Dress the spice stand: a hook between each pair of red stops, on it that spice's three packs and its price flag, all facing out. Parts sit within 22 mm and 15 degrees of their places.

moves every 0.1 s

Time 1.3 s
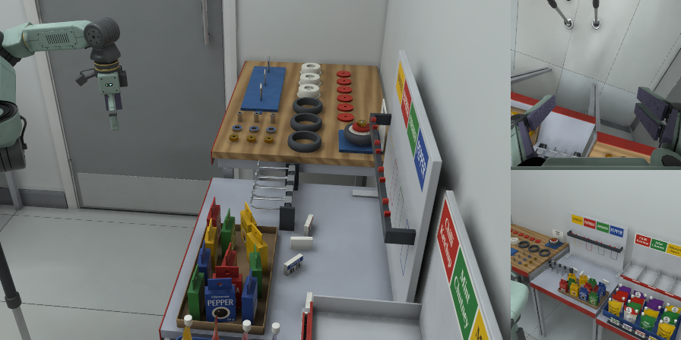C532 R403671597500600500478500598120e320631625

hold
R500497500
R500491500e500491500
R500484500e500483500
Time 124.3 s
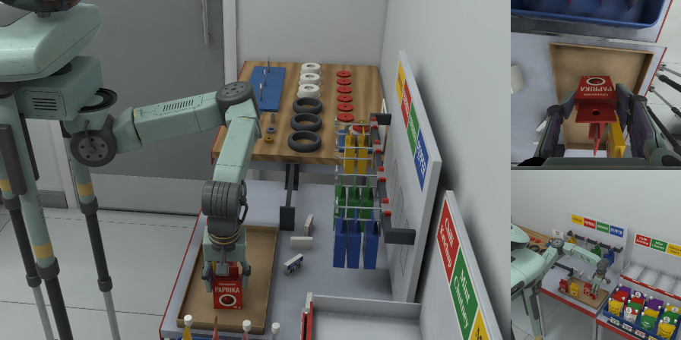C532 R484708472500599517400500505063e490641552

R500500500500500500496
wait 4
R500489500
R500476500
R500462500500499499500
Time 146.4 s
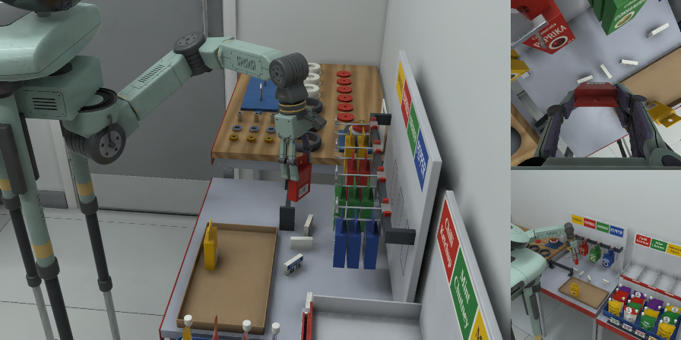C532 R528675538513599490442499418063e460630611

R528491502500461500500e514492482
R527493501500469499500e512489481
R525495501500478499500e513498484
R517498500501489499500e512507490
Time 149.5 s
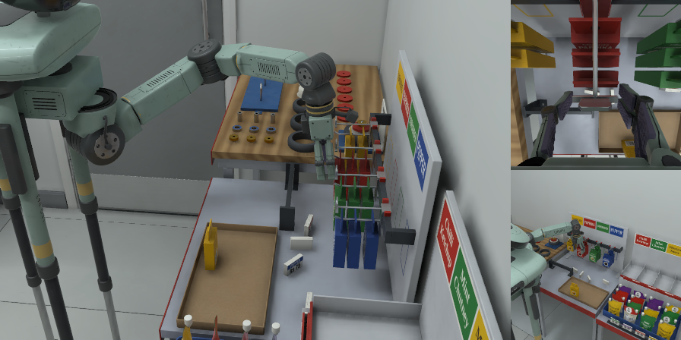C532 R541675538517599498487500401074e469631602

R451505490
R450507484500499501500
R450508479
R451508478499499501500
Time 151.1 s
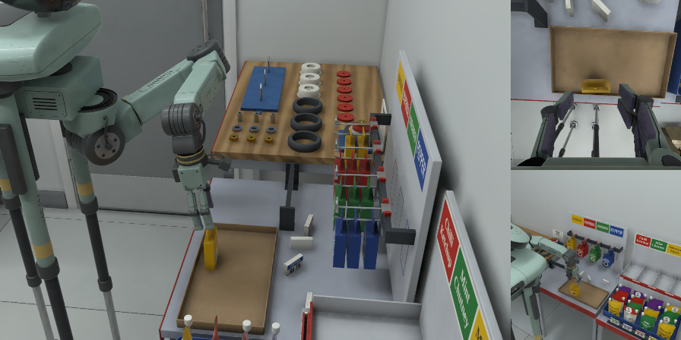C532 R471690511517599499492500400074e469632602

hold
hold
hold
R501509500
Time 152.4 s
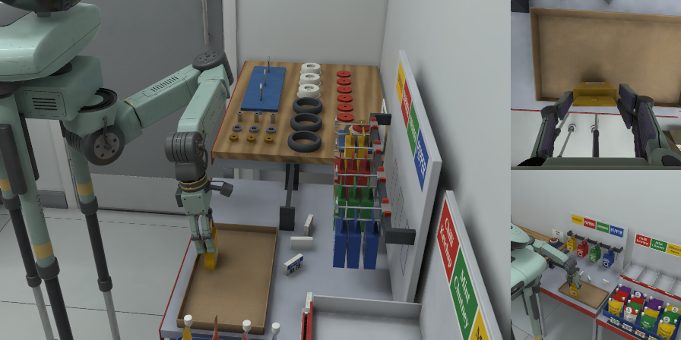C532 R471707511516599498492500400074e472638601

hold
hold
hold
hold
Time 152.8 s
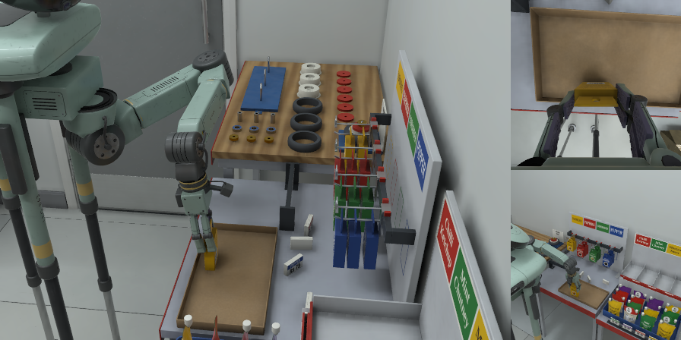C532 R471707511516599498492500400063e472638601

hold
R500500500500500499496
hold
hold
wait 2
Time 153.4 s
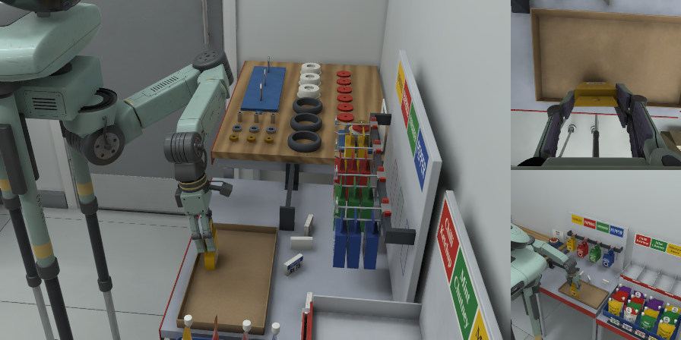C532 R471707511517598498492500400063e472638601

R500488501
R502475502
R510465508
R519462516500501501500e482495520
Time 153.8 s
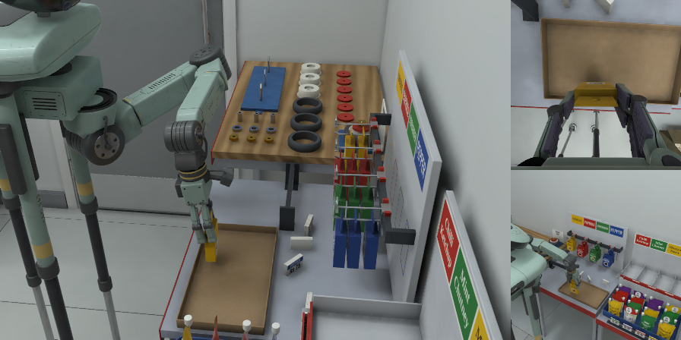C532 R472699512517598498492500400063e470635603

R531469527e478504526
R538479533e477509528
R543486537e478511525
R543487536501501499500
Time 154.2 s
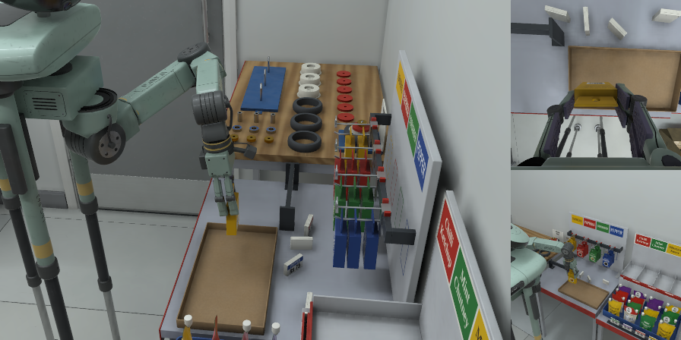C532 R487689524516599498491499400063e461637614

R545487538
R543488537
R544488538500501499500
R544487537
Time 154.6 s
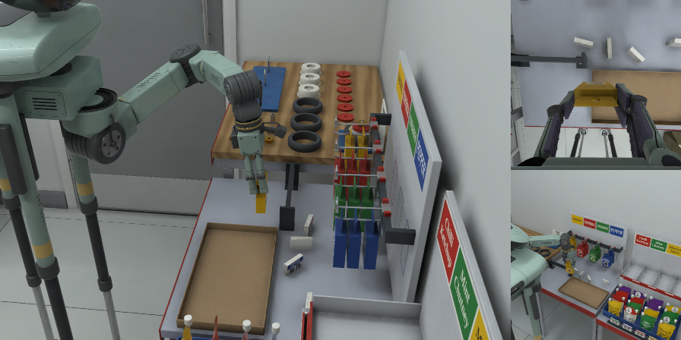C532 R505683539516599498489499401063e455640620

R544487537
R543487537501501500500
R543487537
R544487536
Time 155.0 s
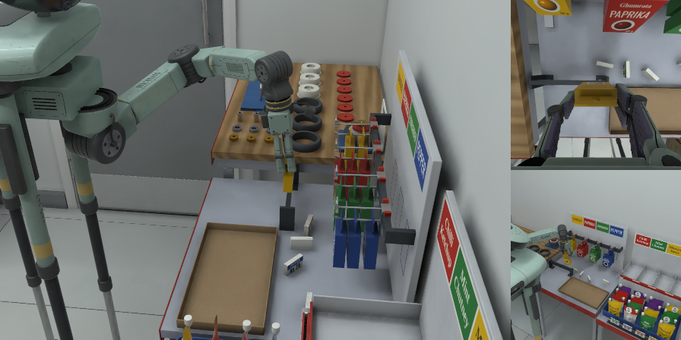C532 R523678555516599497488499401063e454641620

R543487536
R543487535501501499500
R539490527
R532495516
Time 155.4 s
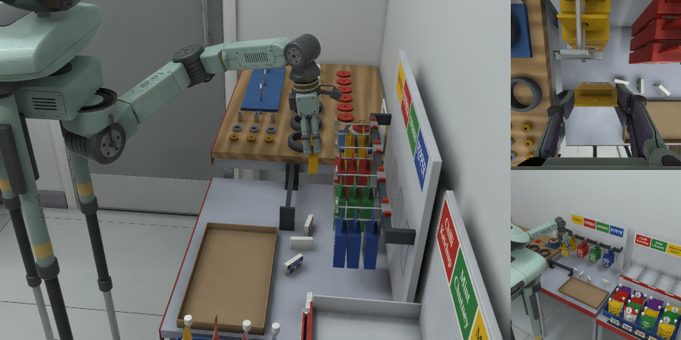C532 R540673568515599497487499401063e458639617

R521498507
R510499501
hold
hold
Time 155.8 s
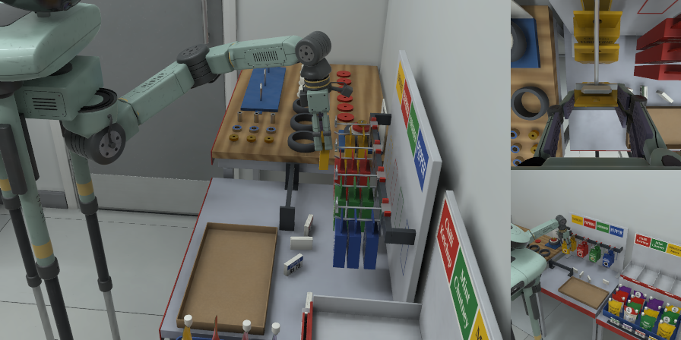C532 R545672570516599498487500401063e461639614

hold
hold
R506500499
R511500498499500501500
R514500498
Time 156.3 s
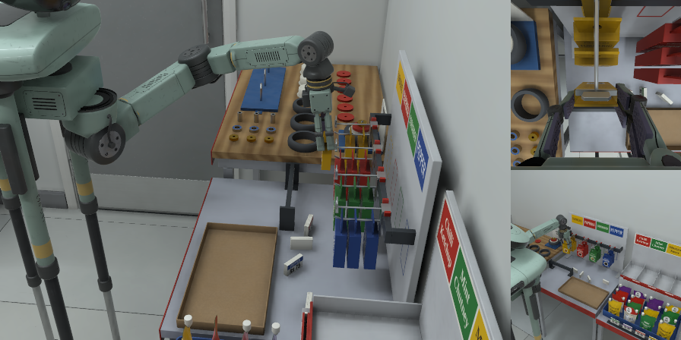C532 R547672570516599498487500401063e462639613

R513501498500500500500
R513502498
R513504498
R508505499
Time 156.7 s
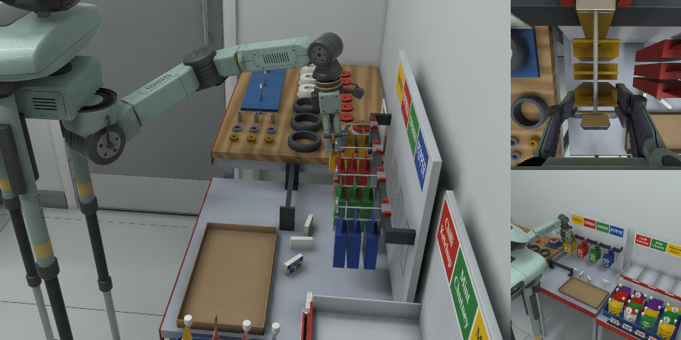C532 R553673569515599498487500401063e466639609

R503504499
hold
hold
R500500500500500500511
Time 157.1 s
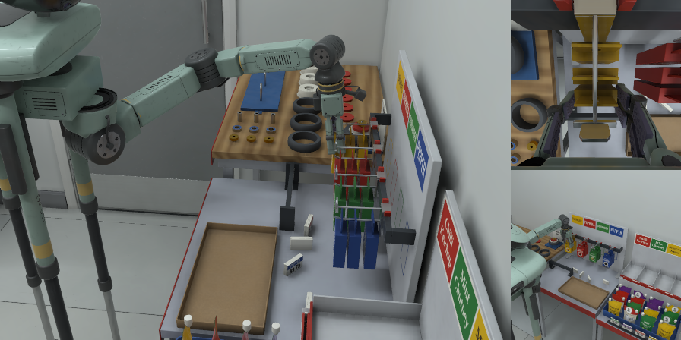C532 R554674568516599498487500401063e466639609

hold
hold
hold
hold
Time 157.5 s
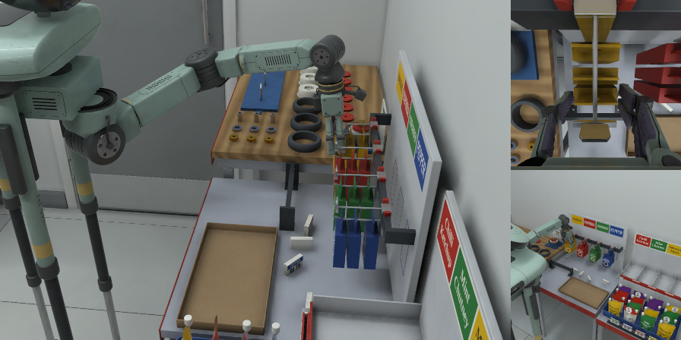C532 R554674568516599498487500401074e466639609

hold
R488500502
R476500502e484504517
R468500498e482505519
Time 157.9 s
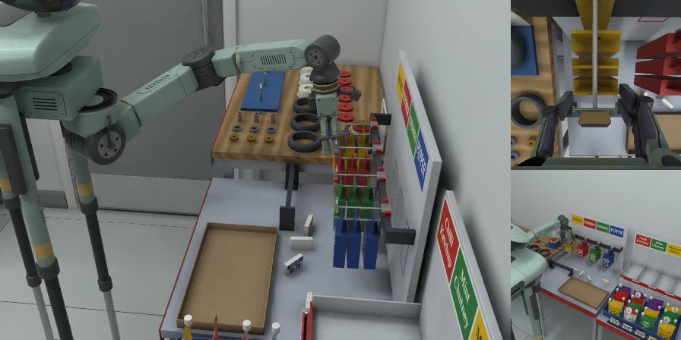C532 R549674569516599498487500401074e463640612

R467501489500499502500
R472502472500498504500
R480503457500497505500
R486503448501497506500
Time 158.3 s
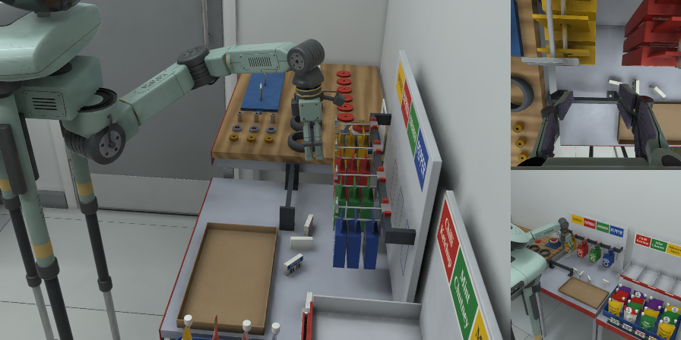C532 R538675559513599498489499401074e462640614

R486503446501497506460
R487503446500497506460
R487504446500496505460
R488509449500497505462
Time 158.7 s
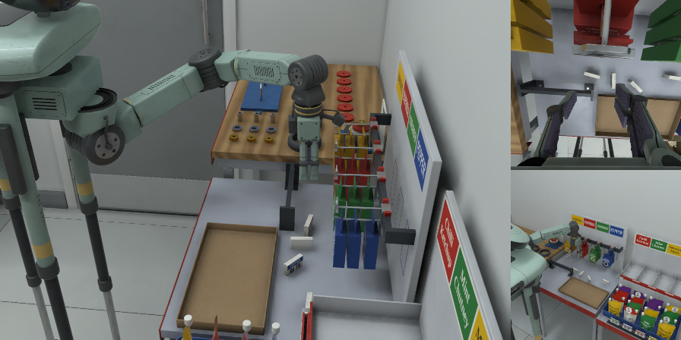C532 R532677537505600500494500400060e471637603

R489516456500497504500
R492525470499498503500
R496533484499499502500
R499537494
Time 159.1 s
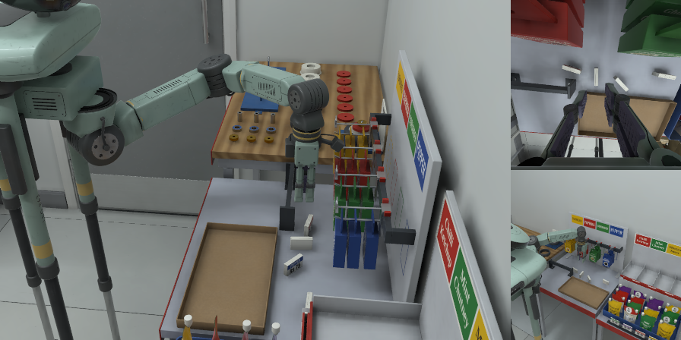C532 R529686524500600500497500400030e476640596

R500538498
R500536500e502521504
R500535500
R500534500
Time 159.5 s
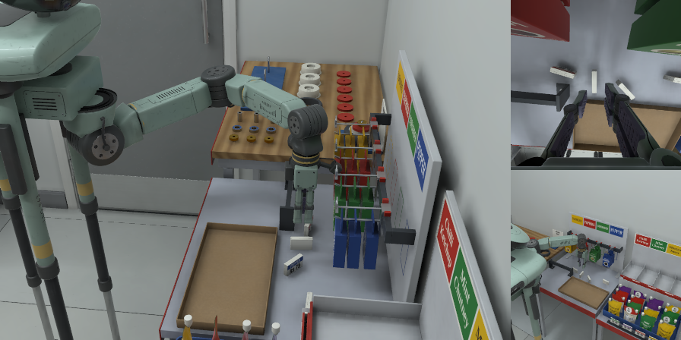C532 R529701523500600500497500400030e477648598

R500530500
R500519501
R500508501
R500502500
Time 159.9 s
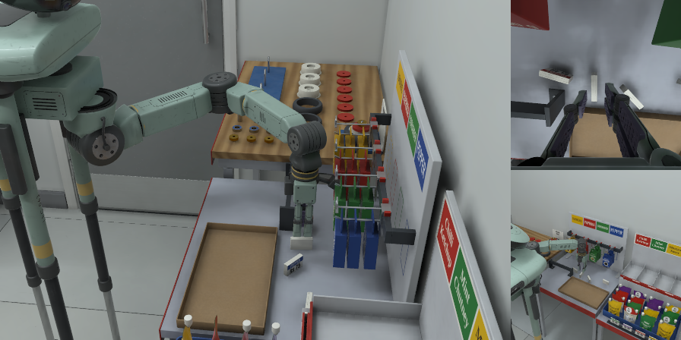C532 R529710524500600499497499400030e477652598

hold
hold
hold
R501511501
R501522502501500500500
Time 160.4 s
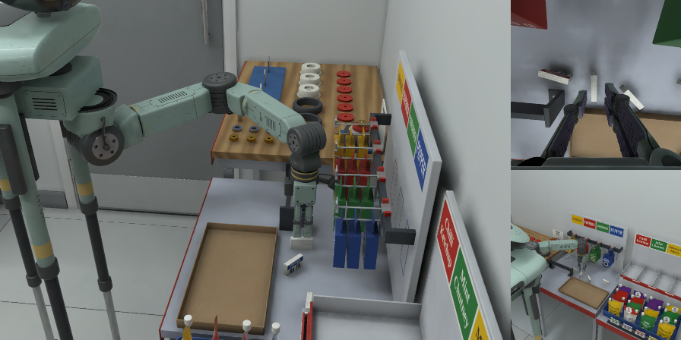C532 R529711523500600499497499400030e477653598

R501528502
R500524501
R500514500
R500506500
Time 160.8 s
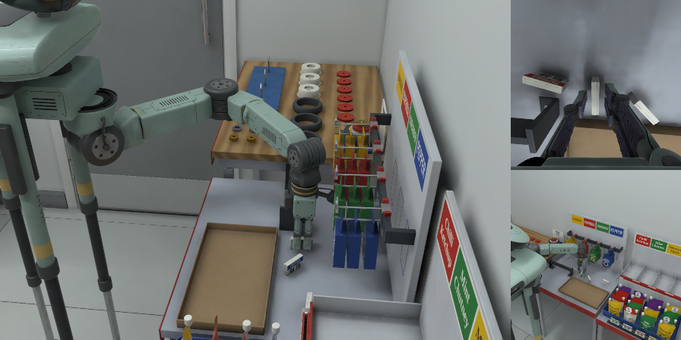C532 R529720524500600500497500400030e478657598

hold
R500500500500500500480
hold
hold
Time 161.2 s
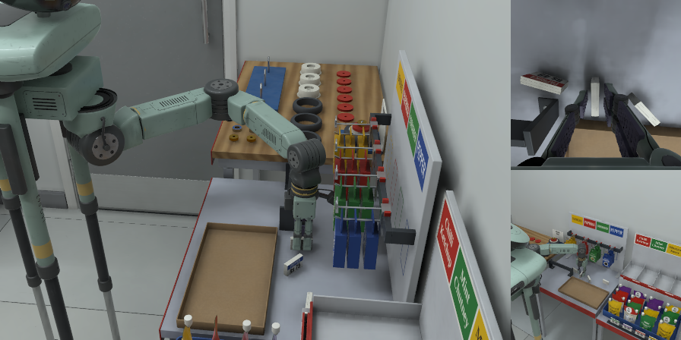C532 R529721524500600500497500400024e478657598

hold
hold
hold
hold
R500500500500500500497
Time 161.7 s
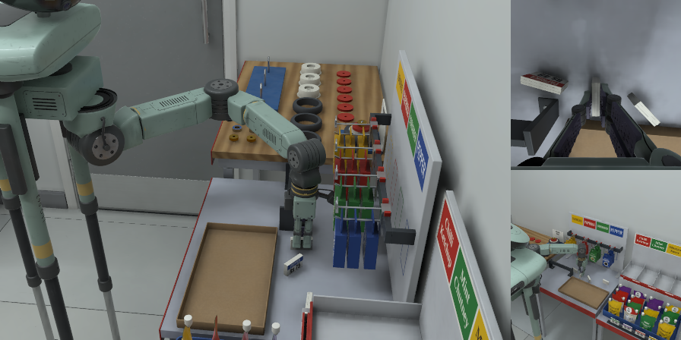C532 R529721524500600500497500400012e478657598

hold
hold
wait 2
R500488500
R500475500
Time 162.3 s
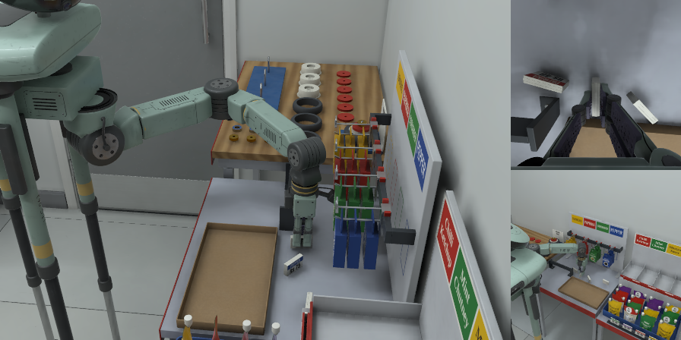C532 R529718524500600500497500400012e478657598

R500460500
R500454500
R501448499500498500500
R501447497500494500500e499477495
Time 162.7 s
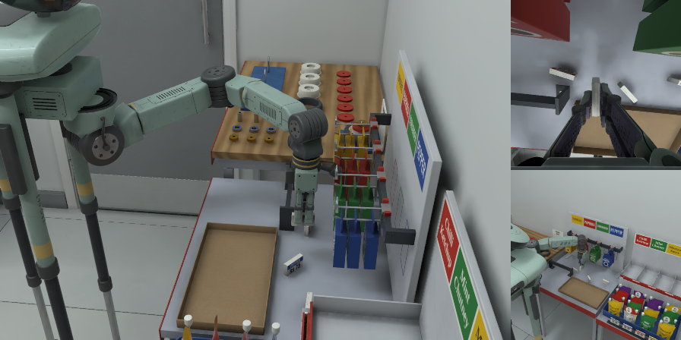C532 R529698524500600500499500400012e477647598

R501447493499486500500
R502449488499478500500
R503449484500470500500
R503453481500465500500
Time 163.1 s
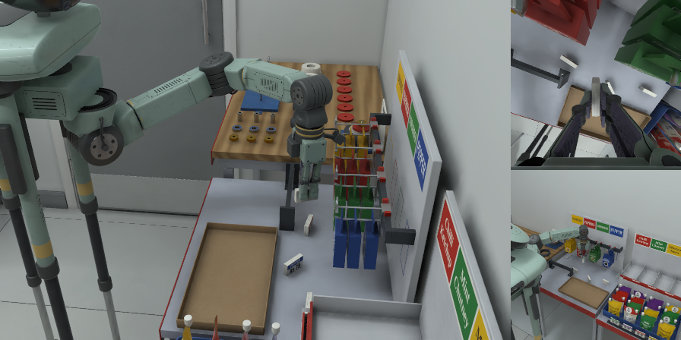C532 R530677519501600499532499405012e478636592

R504455480499461500500
R504457479499459500500
R504457479500459500500
R505457479500459499500
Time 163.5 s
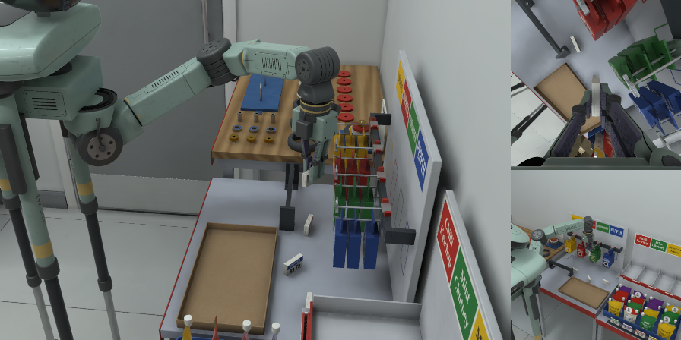C532 R532659510501600499579499438012e478624581

R506457479500459499500
R508461481500462499500
R515470483500471499500
R522482488500481499500
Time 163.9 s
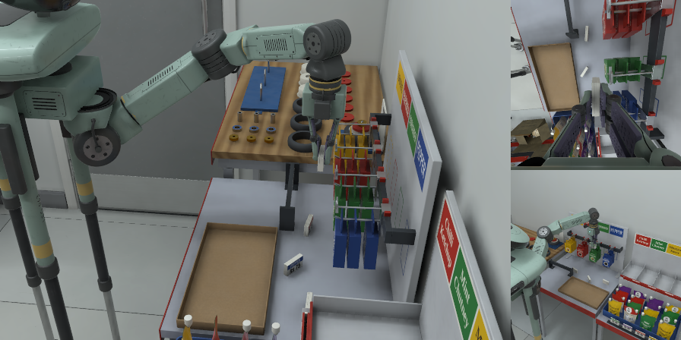C532 R536645503502600500598498481012e477614567

R524496498500490500500
R522503506
R513506508
R505503505
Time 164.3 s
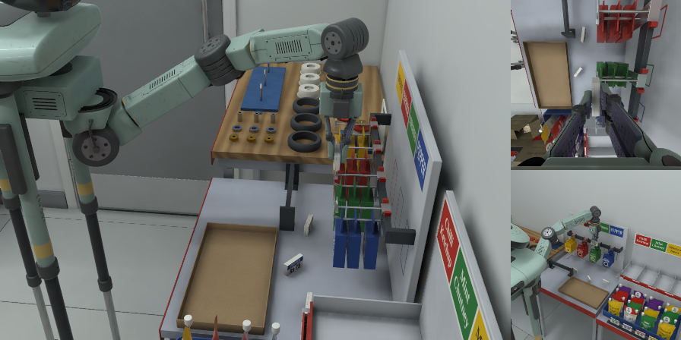C532 R543645504502600500599498487012e479615561

R501501502
R500500501
R500501501
hold
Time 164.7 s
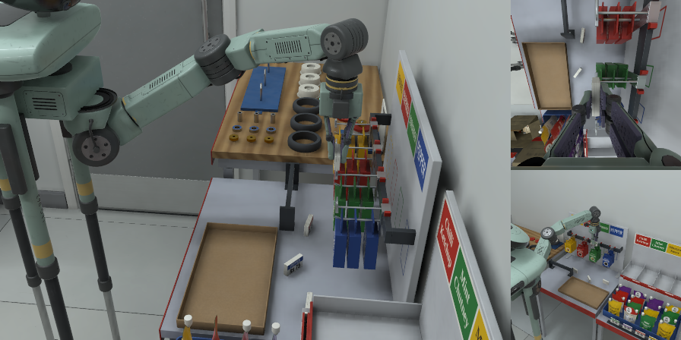C532 R543646504502600500599498487012e479615561

hold
hold
R502506504
R503511508500500499500
R503511508
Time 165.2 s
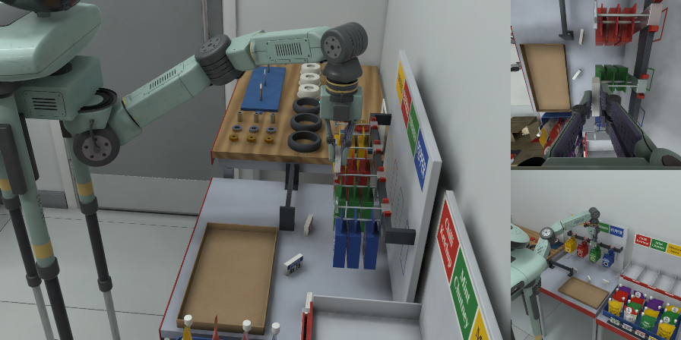C532 R544649507503600500599497487012e479616564

R501505504
R500502501
R498501500
R497501501
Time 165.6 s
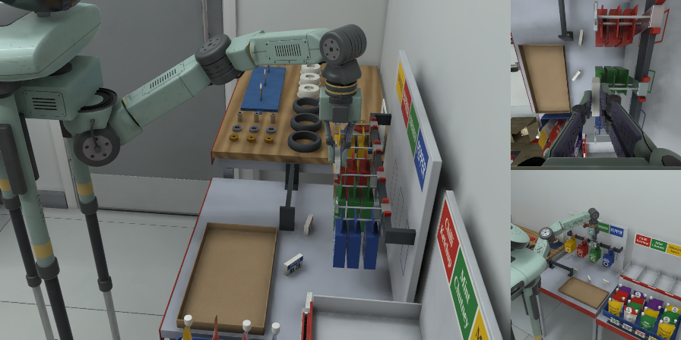C532 R544649507503600500599497487012e479617565

R497502500
R499502500
R501501500
R502501500
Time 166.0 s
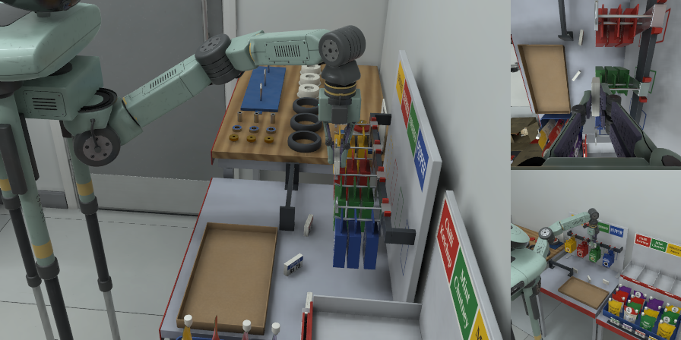C532 R544650507503600500599497487012e479617566

R502501500
R501502500
R500503500
R500506500
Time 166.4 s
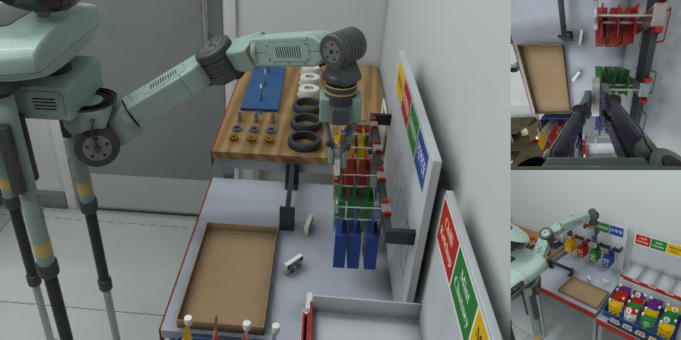C532 R544651507503600500599497487012e479617566

R500507500
R500506500
R500505500
R500504500
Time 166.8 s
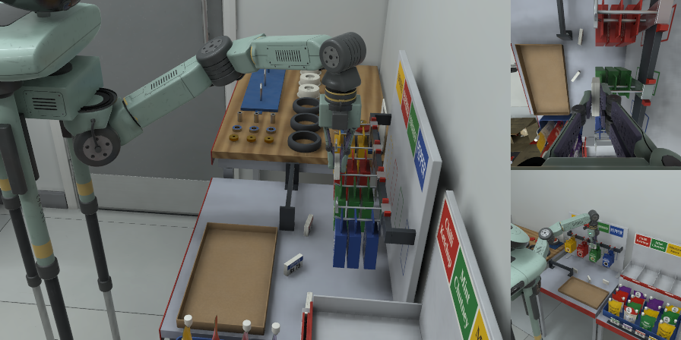C532 R544653507503600500599497487012e480618567

hold
hold
R500500500500500500518
hold
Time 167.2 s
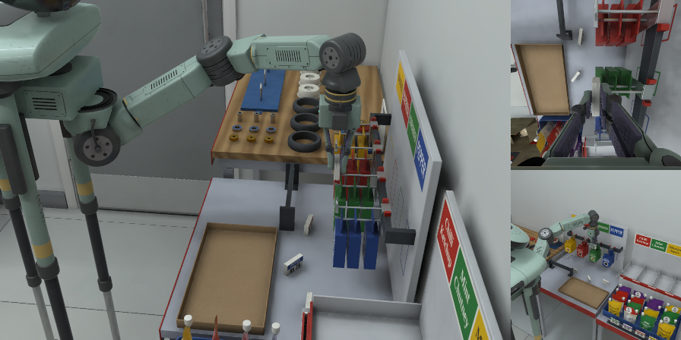C532 R544653507503600500599497487015e480618567

hold
R500500500
hold
hold
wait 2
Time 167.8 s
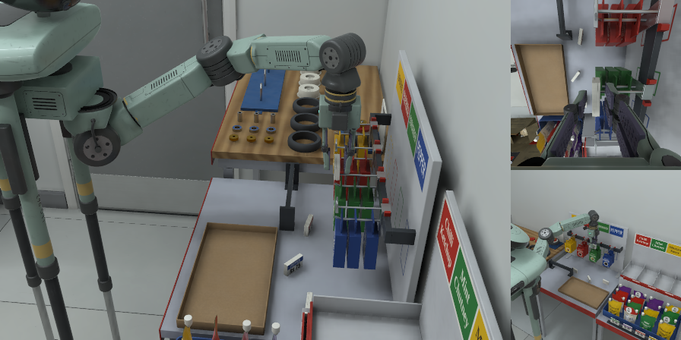C532 R544654507503600500599497487030e480618567

R500488500
R498477500
R489471501
R479477502
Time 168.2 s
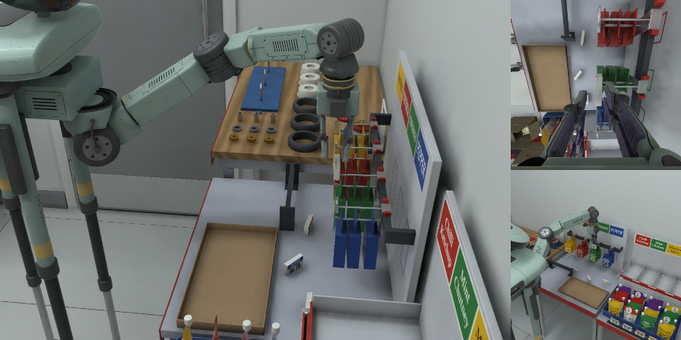C532 R541645507503600500599497487030e478615565

R469490504500502500500
R464508504500504501500e491500531
R471529501500509501500
R481546498500514502500
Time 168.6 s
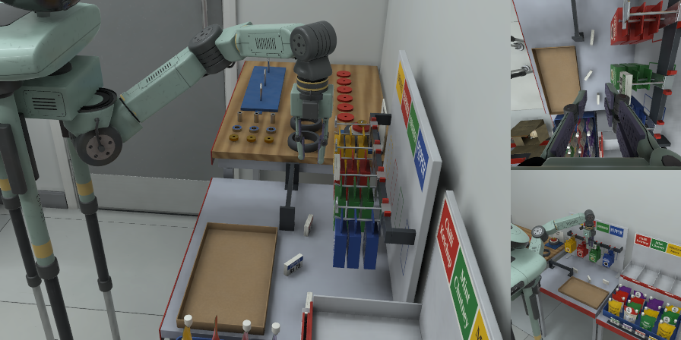C532 R530648508504600500598496481030e474614576

R489556496500517502500
R492557495500518502500
R494555495500518501500
R494556495500518501500
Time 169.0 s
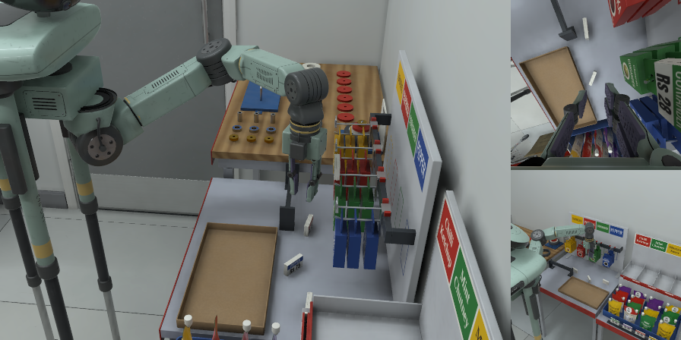C532 R526674506501600500589499454030e478624582

R494556496500518501500
R494556496500518501500
R495554495500517501500
R495553495500516500500e508531503
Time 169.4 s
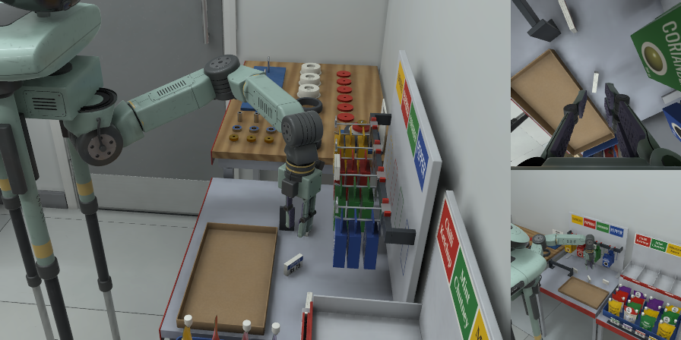C532 R524697504500600500575500434030e481636585

R496547497500512500500
R497536499500507500500
R499519499500503500500
R499509500
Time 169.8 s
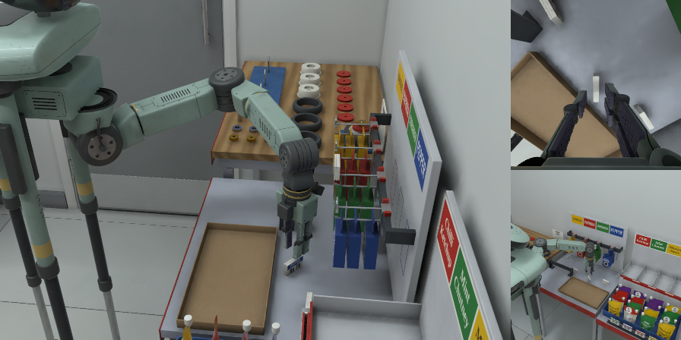C532 R523709504500600500568500427030e483644585

R500502500
hold
hold
R500511499
R500522499
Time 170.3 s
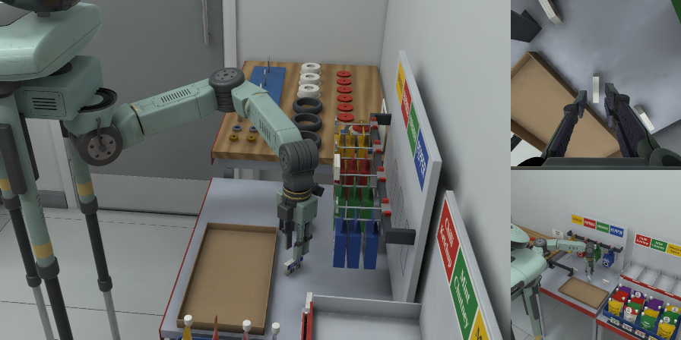C532 R523711504500600500568500427030e483645585

R500528500
R500524500
R499515500
R500506500
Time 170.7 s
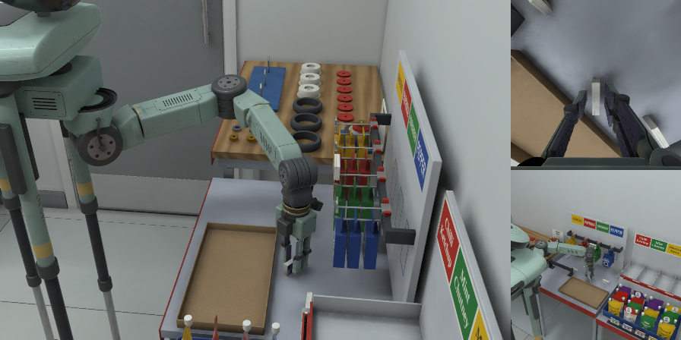C532 R522720504500600500568500427030e484650585

hold
R500500500500500500480
hold
hold
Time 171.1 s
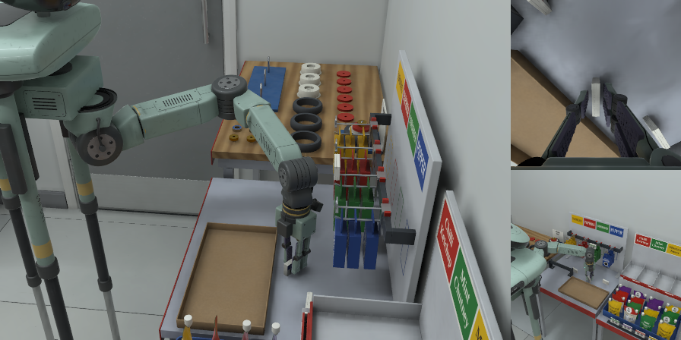C532 R522721504500600500568500427021e484650585

hold
hold
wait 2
R500500500500500500497
hold
